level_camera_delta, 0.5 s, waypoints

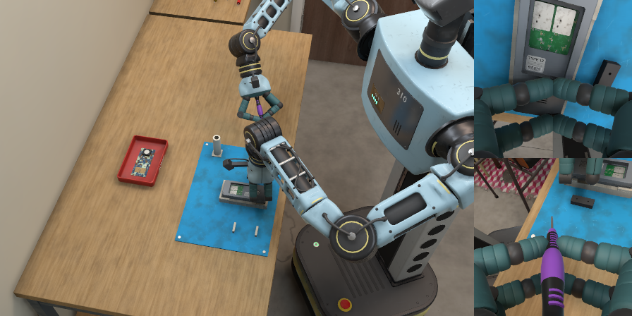R 70 1054 937, 22 66 -71, -97 13 -19, 3, tips 18 -10 107, 19 9 108, -19 5 109, -19 -4 109. L 58 1117 771, 0 100 0, -3 0 100, 0, tips 19 5 108, 19 -6 108, -19 -5 107, -19 5 107. Base. Camera 1135, 0 79 62, 100 0 0

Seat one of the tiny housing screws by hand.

R499500500500500500497t499510493i508485486m500482484r500518483 L500507499500500500500t500498499i500504498m500503500r500497499
